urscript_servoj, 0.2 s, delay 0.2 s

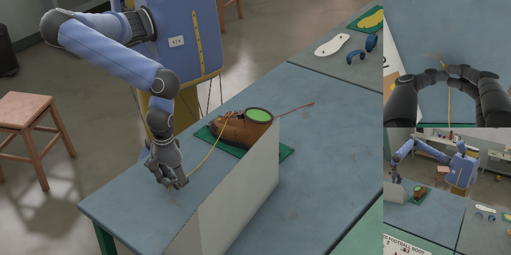R joints 129 40 -137 83 -74 33 -71, 845 -446 838, -3 3 -100, -96 -28 2, 0, tips 0 -8 158, 15 7 160, -15 10 159. Torso joints 407. Base. Camera 1942 -880 1911, -73 35 -59, 49 87 -9
servoj([2.2438, 0.6978, -2.3854, 1.4537, -1.2988, 0.5747, -1.2400])
rq_move(255)
set_thumb([0.000, -0.008, 0.158])
set_index([0.015, 0.007, 0.160])
set_middle([-0.015, 0.010, 0.159])
set_torso([0.407])
set_base([0.000, 0.000, 0.0000])

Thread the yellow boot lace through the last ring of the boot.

servoj([2.2602, 0.6878, -2.3866, 1.4745, -1.3026, 0.5703, -1.2741])
set_thumb([0.000, -0.005, 0.156])
set_index([0.015, 0.004, 0.159])
set_base([0.000, 0.000, 0.0003])
